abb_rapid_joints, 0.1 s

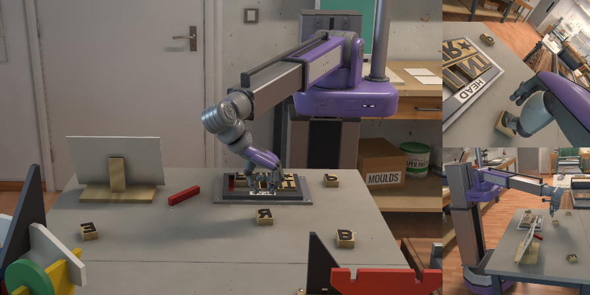R joints 28 86 273 32 -108 -122, 681 -241 79, -1 3 -100, -14 99 3, 24, tips 15 28 122, 24 67 123, 7 67 123, -9 31 78, -18 33 69. Torso joints 710. Base. Camera 2012 -267 673, -94 -6 -34, -6 100 0
MoveAbsJ [28.1,86.0,273.4,31.8,-108.4,-121.7], vmax, fine, tool0;
g_MoveTo 24.4;
Set_thumb [14.7,28.0,121.6];
Set_index [24.2,67.4,122.7];
Set_middle [6.5,67.4,123.1];
Set_ring [-8.6,31.0,77.8];
Set_little [-18.1,32.6,69.5];
Set_torso [709.8];
Set_base [0.0,0.0,0.0];

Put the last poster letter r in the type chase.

MoveAbsJ [27.1,85.5,293.2,32.2,-107.2,-121.8], vmax, fine, tool0;
g_MoveTo 24.6;
Set_thumb [14.9,27.9,121.6];
Set_index [24.1,67.5,122.6];
Set_middle [6.5,67.6,123.1];
Set_ring [-8.6,30.9,77.4];
Set_little [-17.9,32.8,70.2];
Set_base [-0.1,0.0,0.0];
